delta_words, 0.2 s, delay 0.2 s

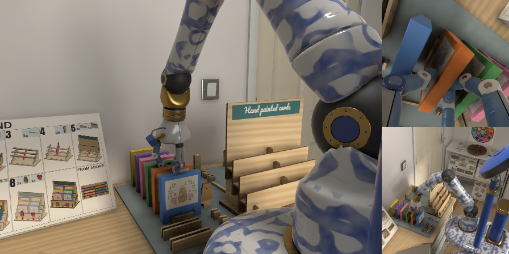R -56 256 703, -8 99 15, -47 -17 86, 13, tips 0 -21 146, 5 10 141, -6 10 141. Base. Camera 382, 0 19 98, 100 1 0

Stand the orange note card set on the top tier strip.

R up 23 tipaway 0 close 13t500527486i483483485m518483485 B500500500
